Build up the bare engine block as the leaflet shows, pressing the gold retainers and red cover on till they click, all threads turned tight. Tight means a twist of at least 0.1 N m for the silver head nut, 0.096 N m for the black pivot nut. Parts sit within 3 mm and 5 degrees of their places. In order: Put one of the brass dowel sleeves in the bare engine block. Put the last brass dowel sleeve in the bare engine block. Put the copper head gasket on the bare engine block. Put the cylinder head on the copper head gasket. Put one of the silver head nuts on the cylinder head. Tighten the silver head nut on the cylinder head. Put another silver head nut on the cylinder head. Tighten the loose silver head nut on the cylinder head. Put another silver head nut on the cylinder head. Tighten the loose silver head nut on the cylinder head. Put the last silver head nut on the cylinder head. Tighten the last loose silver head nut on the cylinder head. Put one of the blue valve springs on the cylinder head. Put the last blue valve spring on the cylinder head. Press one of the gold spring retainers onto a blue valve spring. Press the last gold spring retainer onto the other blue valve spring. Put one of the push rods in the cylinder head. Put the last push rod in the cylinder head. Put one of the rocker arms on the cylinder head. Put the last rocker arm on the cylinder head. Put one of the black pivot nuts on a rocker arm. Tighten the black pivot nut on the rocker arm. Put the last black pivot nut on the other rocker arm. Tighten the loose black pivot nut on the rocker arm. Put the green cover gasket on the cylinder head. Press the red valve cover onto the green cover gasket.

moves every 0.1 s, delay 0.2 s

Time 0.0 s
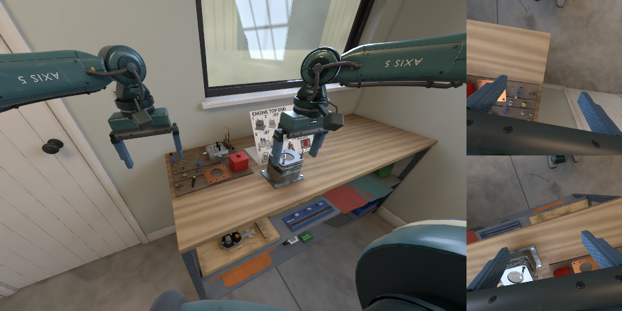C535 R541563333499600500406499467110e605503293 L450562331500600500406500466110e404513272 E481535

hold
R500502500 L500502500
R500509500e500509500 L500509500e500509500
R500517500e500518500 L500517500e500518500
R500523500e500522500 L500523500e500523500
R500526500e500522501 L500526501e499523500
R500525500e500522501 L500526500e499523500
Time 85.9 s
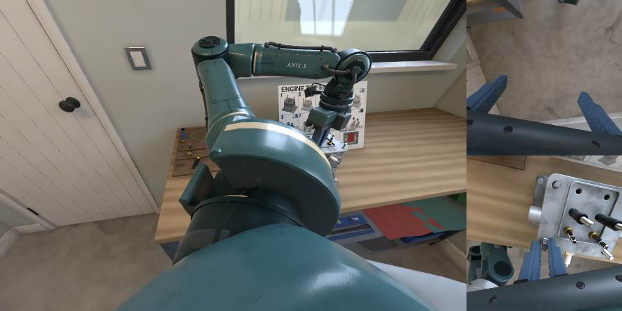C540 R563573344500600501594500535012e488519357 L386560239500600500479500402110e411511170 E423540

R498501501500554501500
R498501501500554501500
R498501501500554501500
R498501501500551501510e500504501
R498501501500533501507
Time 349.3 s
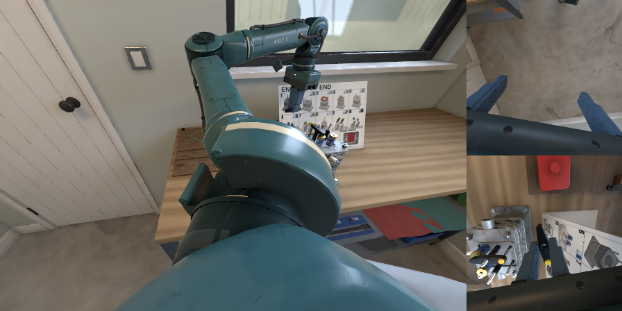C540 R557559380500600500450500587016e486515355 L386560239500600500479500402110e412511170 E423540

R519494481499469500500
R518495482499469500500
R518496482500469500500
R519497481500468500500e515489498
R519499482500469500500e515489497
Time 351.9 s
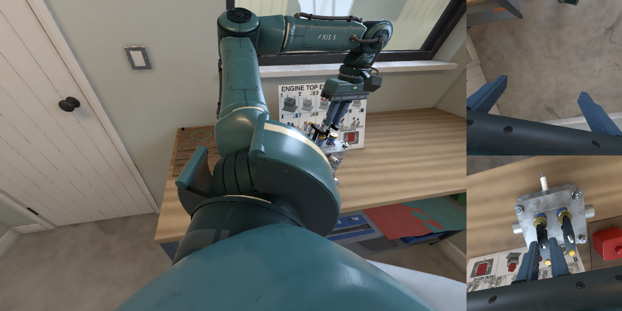C540 R578563360499600499401499485016e503506354 L386560239500600500479500402110e412511170 E423540

R500505500
R500505500
hold
hold
R500501500500500500510
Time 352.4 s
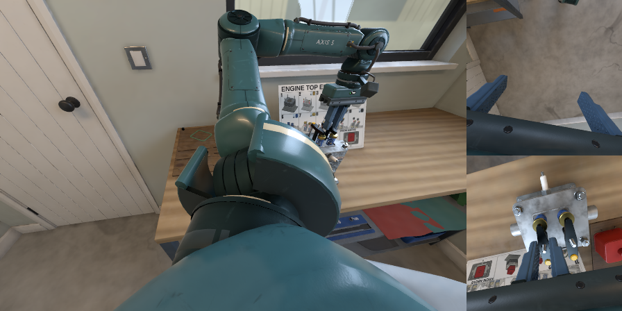C540 R578565360499600499401499485016e503507355 L386560239500600500479500402110e412511170 E423540

R500501500500500500508
hold
hold
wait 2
R500489500
R499478501
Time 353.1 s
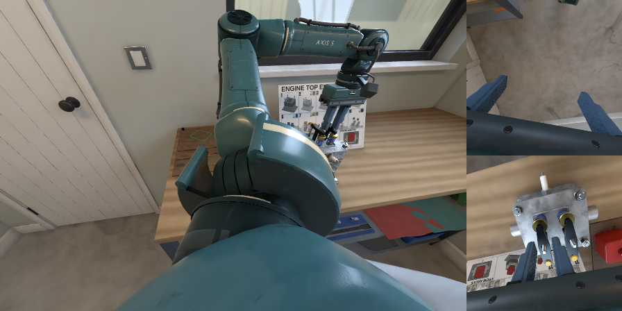C540 R578565360499600499401499485024e503507355 L386560239500600500479500402110e412511170 E423540

R495471505500503500500
R491470511500507500500
R486479519500517500500
R480490527500526499500
R476497533500531499500
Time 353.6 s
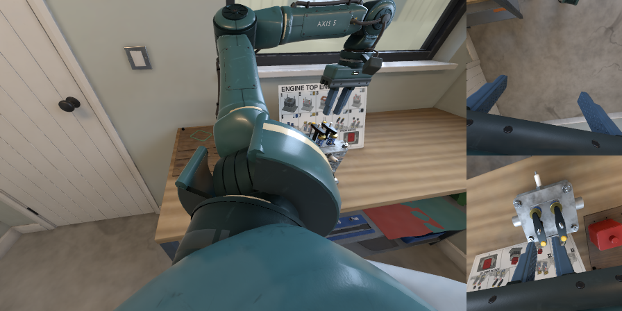C540 R574552365499600499400499498024e500505354 L386560240500600500479500402110e412511170 E423540

R475499535501531500500
R475501534501531500500
R474502535501531500500e488507501
R474503535501531500500e491506501
R474503535501531500500e492507501
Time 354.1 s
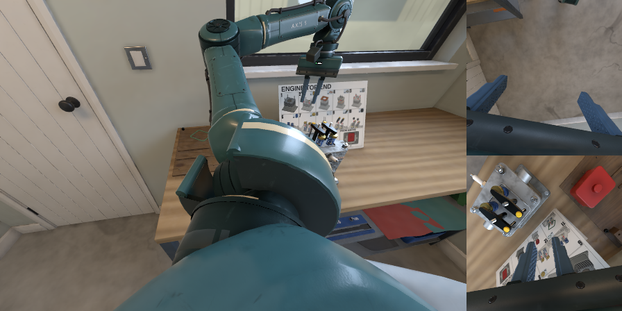C540 R561552383500600499415500553024e492511355 L386560239500600500479500402110e412511170 E423540

R475502535501531500500e496507502
R475501535501532500500
R475502535501532500500
R474504535501531501500
R475514535501530500500
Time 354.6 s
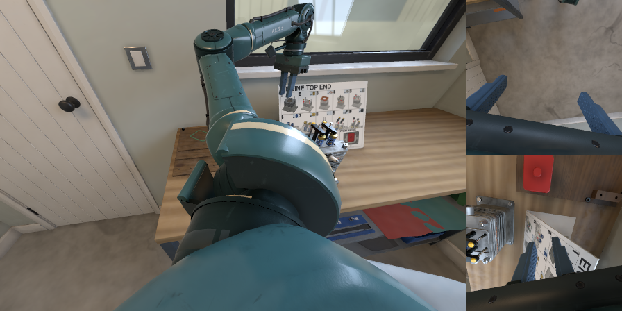C540 R546553403500600499460501592024e490515356 L386560239500600500479500402110e412511170 E423540

R477526533501529500500
R479537529501526500500
R483544525502522500500e499517505
R485547523502520500500e501517505
R485547521501519501500e505517505
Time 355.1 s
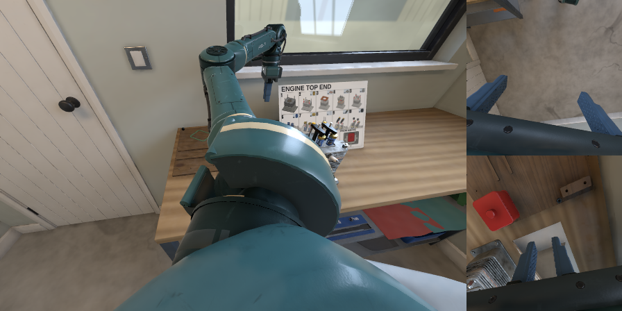C540 R534568419499600499509501600024e491524359 L386560239500600500479500402110e412511170 E423540

R486547520501519500500
R486547518501518500500
R491545512501511500500
R497542506
R499534502
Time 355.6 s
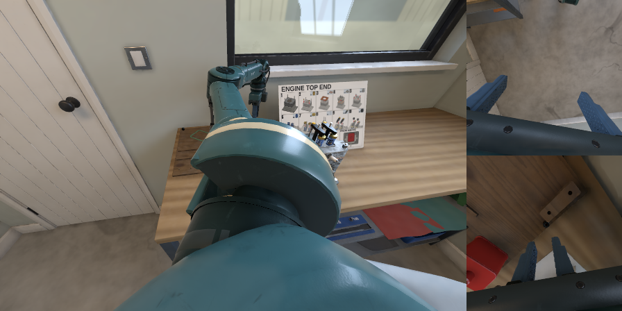C540 R527595429499600500540501592024e494535361 L386560239500600500479500402110e412511170 E423540

R500524500
R500512500
hold
R500500500
hold
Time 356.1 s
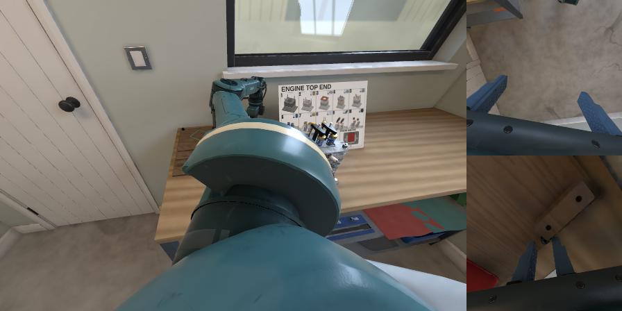C540 R527606429499600500541500591024e495540362 L386560239500600500479500402110e412511170 E423540

R500501500
R501506500500499501500
R502512500500498501500
R501512500e504502502
R500509500e504500502
R500505500
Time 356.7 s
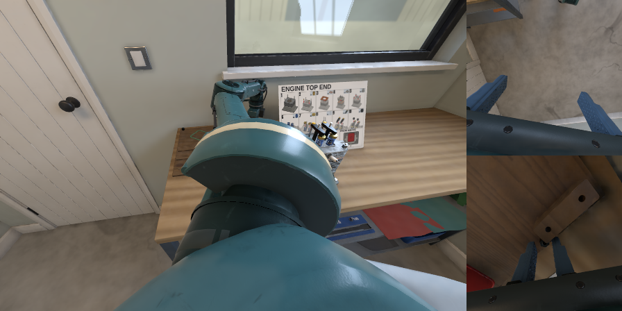C540 R527610429498600500539501592024e497541362 L386560239500600500479500402110e412511170 E423540

hold
hold
R500500500500500500476
hold
hold
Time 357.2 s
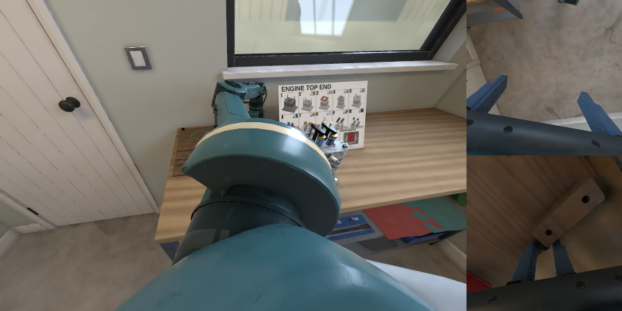C540 R527611429498600500539500592021e497541362 L386560239500600500479500402110e412511170 E423540

hold
hold
hold
R500490500
R500478500
R499466500
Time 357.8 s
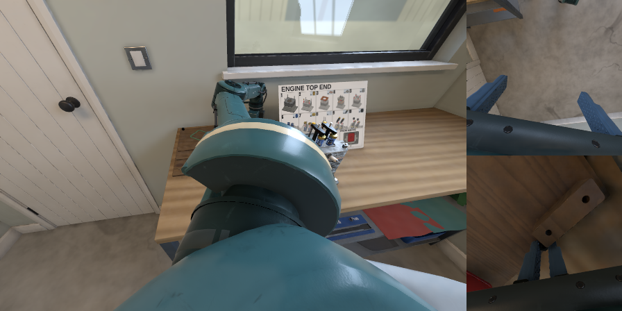C540 R527608429498600500539500592013e497541362 L386560239500600500479500402110e412511170 E423540

R500458500500499500500
R502454496500497500500
R505452491499493500500
R509453484499483499500e491476495
R513456477499475499500e488477494
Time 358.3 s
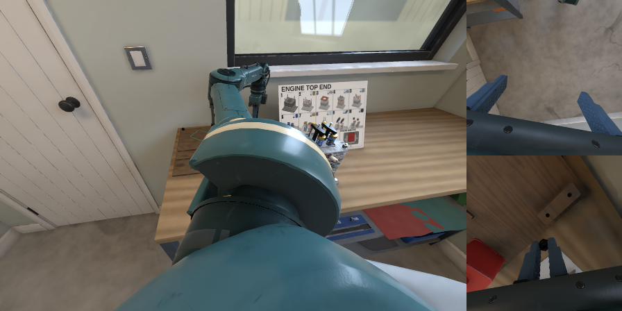C540 R528587428498600500534500594013e494532361 L386560239500600500479500402110e412511170 E423540

R515458473499471500500e489481494
R516460472499470500500e492481494
R516467472499470500500
R516476471499470499500
R516486471499470499500
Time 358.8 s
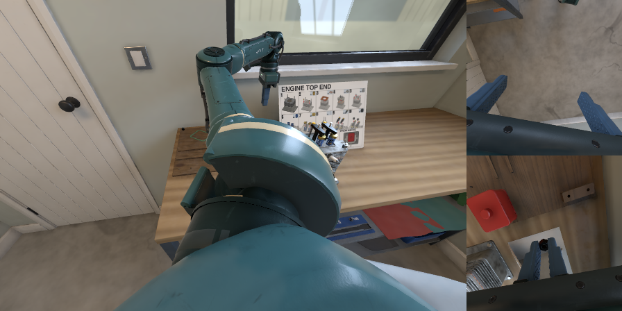C540 R536565414498600500481500598013e488520357 L386560239500600500479500402110e412511170 E423540

R516493471498469499500
R517499472498470500500
R517502472499470500500e496492496
R516502472499469500500
R516500472499469499500
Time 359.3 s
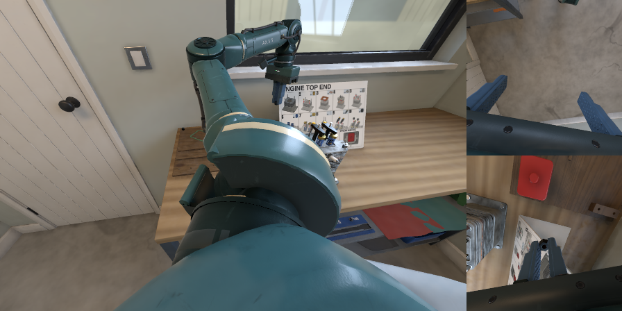C540 R545561398499600500431500572013e485516355 L386560239500600500479500402110e412511170 E423540

R516499472500469500500
R517497472500469500500
R517496472499470500500
R516496472499470500500
R516496472499469500500
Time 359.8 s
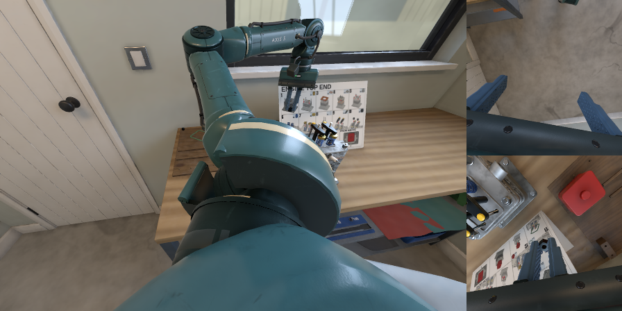C540 R555560381500600500401500517013e485512353 L386560239500600500479500402110e412511170 E423540

R516496472500470500500
R516496472500470500500
R516496472499470500500
R515497474499472500500
R513498477500475500500
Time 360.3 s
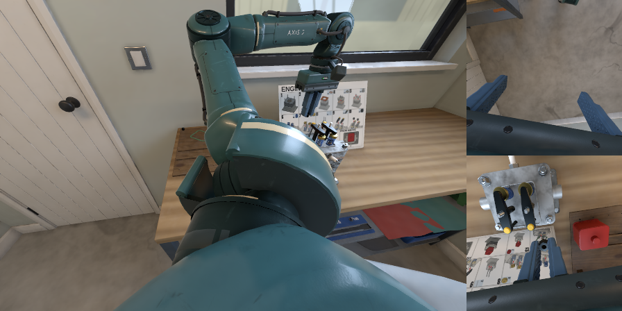C540 R563558367500600501406500466013e489506352 L386560239500600500479500402110e412511170 E423540

R510498482500480500500
R507498487499486500500
R504499493499492500500
hold
hold
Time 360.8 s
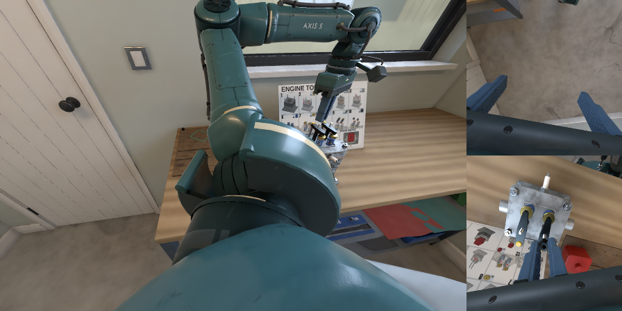C540 R568557359499600500422500437013e493502350 L386560239500600500479500402110e412511170 E423540

hold
R500501500
R500503500
R500505500
R500506500
R500506500
R500506500
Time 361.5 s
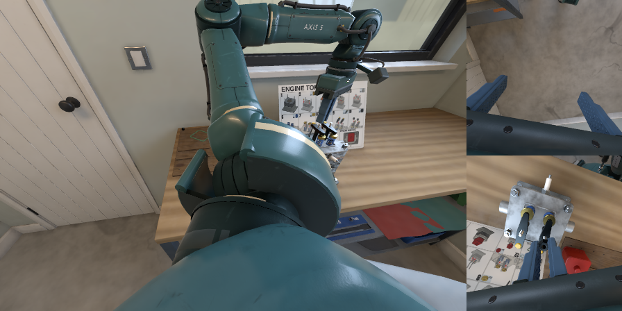C540 R568559359499600500422500437013e493502351 L386560239500600500479500402110e412511170 E423540

R500507500
R500506500
R500505500
R501504500
R501505500
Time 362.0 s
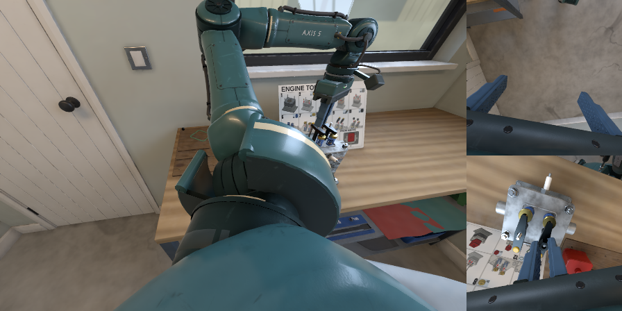C540 R568562359499600500422500437013e493503351 L386560239500600500479500402110e412511170 E423540

R500500500
hold
hold
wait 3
R501501500500523500500
R500501500500546500500
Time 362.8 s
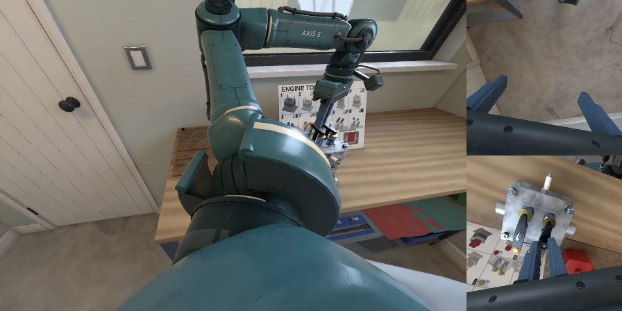C540 R568561359499600500422500437013e493503351 L386560239500600500479500402110e412511170 E423540

R500501500500554500500
R500501500500554500500
R500501500500555500500
R500501500500555500500
R499502500500555500500
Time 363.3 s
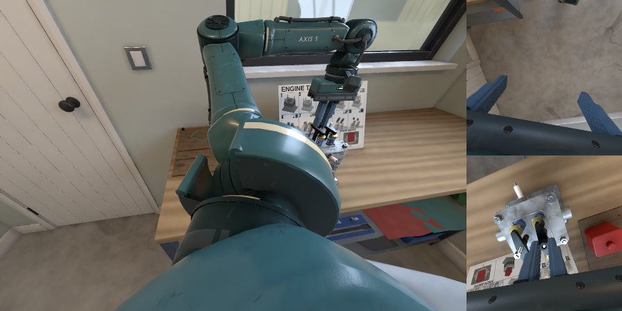C540 R568562359499600500402499517013e493511355 L386560239500600500479500402110e412511170 E423540

R499502500500555500500
R499502500500554500500
R499502500500554500500e501508503
R499502501500555500500
R499502501500555500500
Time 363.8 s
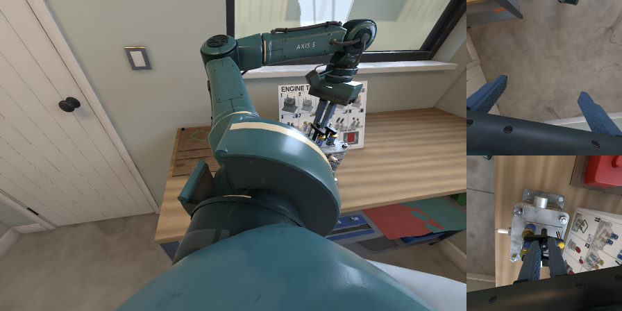C540 R568562358500600500465500594013e494518358 L386560240500600500479500402110e412511170 E423540

R499502501500554500500
R498502501500554500500
R499502501501554500500e498498499
R499502501501555500500
R499502501500555500500e499501500
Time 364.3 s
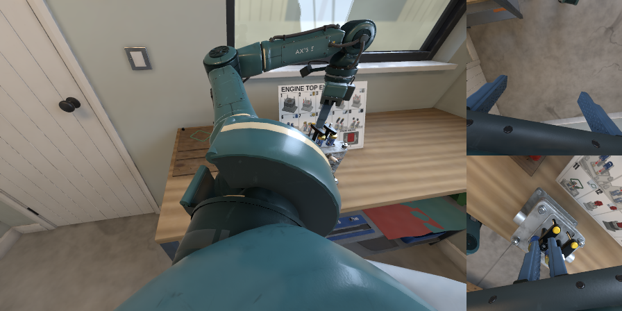C540 R568562358500600500563500578013e494522359 L386560240500600500479500402110e411511170 E423540

R499502501500554500500e499497499
R499502501501555500500e498494498
R499502501501555500500
R499502501500554500500e500504501
R499502501500551500510e499497499
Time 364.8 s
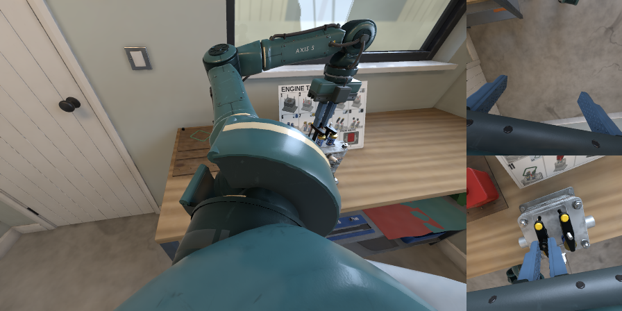C540 R568562358499600500599501485013e494521359 L386560240500600500479500402110e412511170 E423540

R499502501500534500508
R499502501500515500500
hold
R500499500500501500500
hold
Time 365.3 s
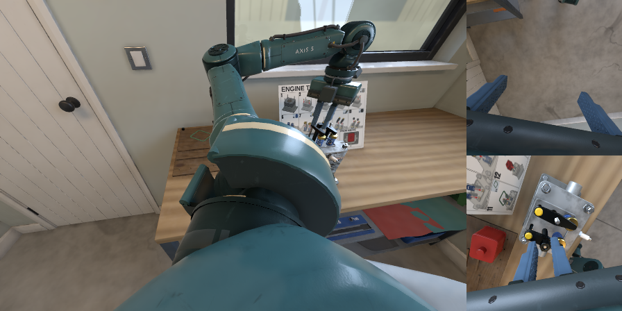C540 R568562358499600500571501429021e494521359 L386560239500600500479500402110e412511170 E423540

hold
hold
hold
R500500500500476500500
R500500500500453500500
R500500500500446500500e499488496
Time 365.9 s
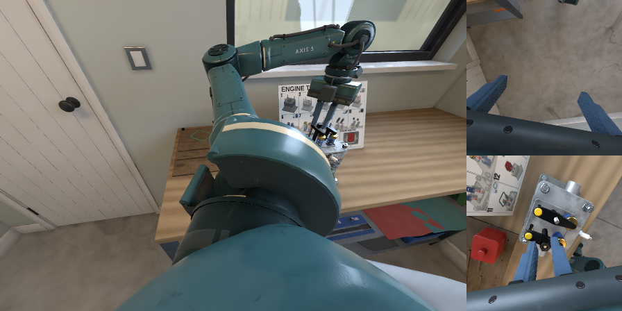C540 R568562359499600500580501440021e494520359 L386560239500600500479500402110e412511170 E423540

R500500500500446500500
R501500500500445500500
R501500500500444500500
R500500500500445500500
R500500500500445500500e499484493
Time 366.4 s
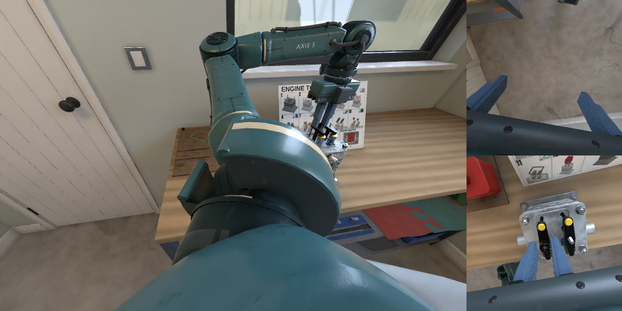C540 R568562359499600500588500548021e493514356 L386560239500600500479500402110e412511170 E423540

R500499500500445500500
R500499500500445500500
R501500500499445500500
R500500499499445500500
R500500500500446500500
